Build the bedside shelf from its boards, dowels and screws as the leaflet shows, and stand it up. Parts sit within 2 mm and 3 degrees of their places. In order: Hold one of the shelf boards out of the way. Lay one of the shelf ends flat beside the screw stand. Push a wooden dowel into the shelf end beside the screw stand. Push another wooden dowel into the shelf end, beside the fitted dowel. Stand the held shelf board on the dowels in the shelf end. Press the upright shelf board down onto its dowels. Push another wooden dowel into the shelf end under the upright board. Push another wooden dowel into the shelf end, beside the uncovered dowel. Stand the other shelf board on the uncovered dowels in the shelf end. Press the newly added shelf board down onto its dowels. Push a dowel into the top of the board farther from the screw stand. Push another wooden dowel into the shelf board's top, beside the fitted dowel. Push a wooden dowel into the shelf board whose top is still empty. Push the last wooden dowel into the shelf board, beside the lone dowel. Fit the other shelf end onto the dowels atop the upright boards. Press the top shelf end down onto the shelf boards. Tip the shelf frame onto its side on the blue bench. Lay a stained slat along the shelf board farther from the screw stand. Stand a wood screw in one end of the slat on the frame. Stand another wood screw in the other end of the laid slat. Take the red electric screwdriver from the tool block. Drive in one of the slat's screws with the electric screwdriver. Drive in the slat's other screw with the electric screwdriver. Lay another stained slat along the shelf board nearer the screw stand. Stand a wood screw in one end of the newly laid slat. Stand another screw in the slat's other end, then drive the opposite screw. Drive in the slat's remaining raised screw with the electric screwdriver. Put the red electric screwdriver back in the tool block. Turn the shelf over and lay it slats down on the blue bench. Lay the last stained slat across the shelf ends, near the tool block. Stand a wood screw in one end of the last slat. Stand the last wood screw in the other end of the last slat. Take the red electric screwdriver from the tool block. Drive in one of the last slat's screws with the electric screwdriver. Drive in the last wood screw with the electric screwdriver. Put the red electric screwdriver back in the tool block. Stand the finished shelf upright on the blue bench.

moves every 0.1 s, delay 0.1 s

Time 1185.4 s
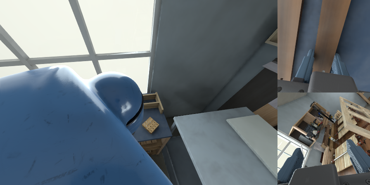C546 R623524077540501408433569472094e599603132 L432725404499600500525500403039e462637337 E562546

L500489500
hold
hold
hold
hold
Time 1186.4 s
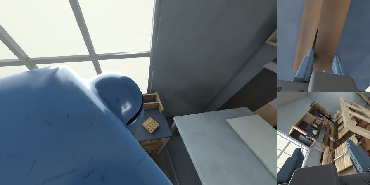C546 R623524077540501408433569472094e599603132 L434713414498600504528505404039e464635340 E562546

L523469537504495499500
L530471534503494498500
L536474531502493497500
L542479526500495497500
L546483520499496498500
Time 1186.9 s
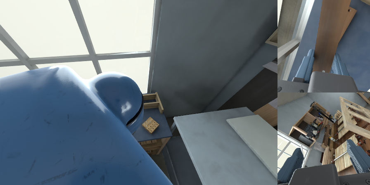C546 R623524077540501408433569472094e599603132 L449697434500599511539510408039e469626351 E562546

L550489514498497498500
L553495509498499498500
L554499504498501499500
L554503499497503499500
L553506495497505500500
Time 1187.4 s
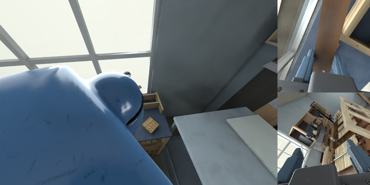C546 R623524077540501408433569472094e598603132 L477692441502600507543506410039e481619358 E562546

L552507492497507500500
L550510488497509501500
L548511486498510501500
L545512483498510501500
L541511483499510501500
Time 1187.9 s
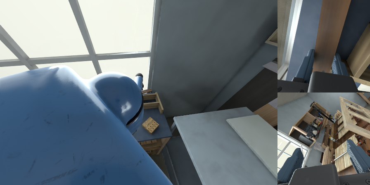C546 R623524077540501408433569472094e598603132 L506697436502600501529501404039e495619358 E562546

L534510484499509501500
L527508487499508501500
L515504492
hold
L499500500500500500500
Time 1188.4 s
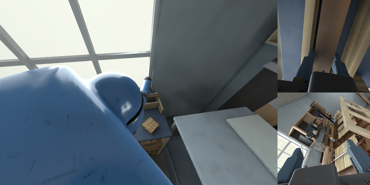C546 R623524077540501408433569472094e598603132 L522702428499600500514500401039e504622354 E562546

hold
hold
L501503500
L502508500500501500500
L501508500
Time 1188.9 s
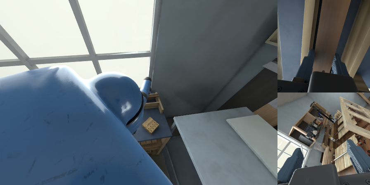C546 R623524077540501408433569472094e599603132 L522703428499600499514500401039e504622354 E562546

L500504500
L500502500
hold
hold
hold
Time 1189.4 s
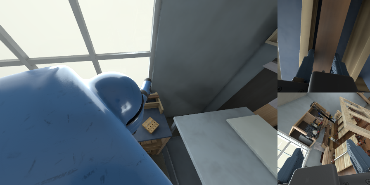C546 R623524077540501408433569472094e599603132 L523706428499600500513500401039e505619356 E562546

L500498500
L500497500
L500499500
L500501500
L500501500
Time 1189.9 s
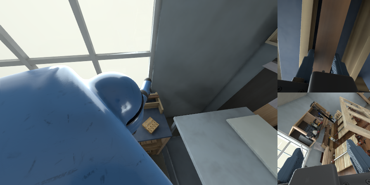C546 R623524077540501408433569472094e598603132 L523705428499600499513500401039e505620355 E562546

hold
hold
L499499500500500500517
hold
hold
hold
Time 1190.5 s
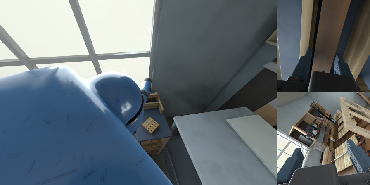C546 R623524077540501408433569472094e598603132 L523705428499600500513500401055e505619356 E562546

L500498500
L500489500
L498480499500500499462
L487480494500502496500
L477484487500506493500
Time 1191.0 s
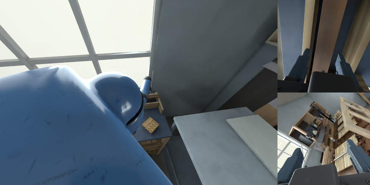C546 R623524077540501408433569472094e598603132 L522700428501600500513500401056e503623353 E562546

L481490477500511492500
L491495469501515493500
L501500463501517495500
L507504460500518496500
L510508457500519497500
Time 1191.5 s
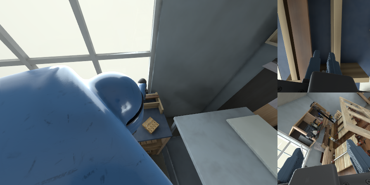C546 R623524077540501408433569472094e599603132 L517696413513599500488501401018e496641336 E562546

L511510453500519497500
L510511450499518497500
L507512448498517497500
L505512448498516498500
L504512448498515498500
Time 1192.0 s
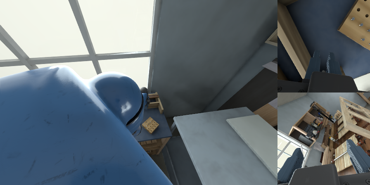C546 R623524077540501408433569472094e598603132 L521702385517598493455502411018e493652314 E562546

L502512448498514498500
L500511449497513498500
L498509452497511498500
L497507456497510498500
L497506462498509498500
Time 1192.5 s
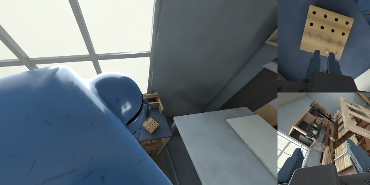C546 R623524077540501408433569472094e598603132 L522708357518597485434501425018e489657292 E562546

L497505469498507499500
L498503482
L499500495499501500500
hold
hold
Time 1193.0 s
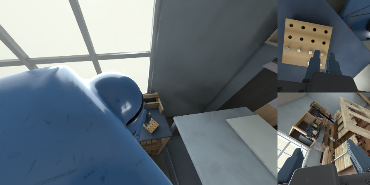C546 R623524077540501408433569472094e599603132 L521709346518597482428500431018e486658281 E562546

L500509501
L500517501
L500518501500500499500
L500516501
L500514500
